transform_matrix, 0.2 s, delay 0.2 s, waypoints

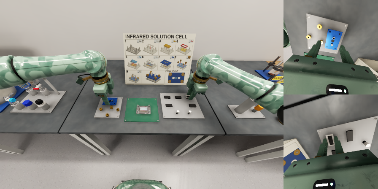R 568 -278 24, 1 0 -100, -100 0 -1, 22. L 523 178 58, 1 -1 -100, 100 -1 1, 62. Base. Head 1 49. Camera 192 1 461, 66 1 -75, 1 -100 0
right matrix: -0.001 -1.000 0.007 0.568 -1.000 0.001 -0.002 -0.278 0.002 -0.007 -1.000 0.024; gripper: 0.022
left matrix: 0.011 1.000 0.008 0.523 1.000 -0.011 -0.008 0.178 -0.008 0.008 -1.000 0.058; gripper: 0.062
base: 0.000 0.000 0.000
head: 0.009 0.851

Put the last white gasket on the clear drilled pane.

right matrix: -0.002 -1.000 0.001 0.566 -1.000 0.003 0.010 -0.273 -0.010 -0.001 -1.000 0.035; gripper: 0.019
left matrix: 0.011 1.000 0.008 0.523 1.000 -0.011 -0.008 0.178 -0.008 0.008 -1.000 0.057
head: 0.015 0.842
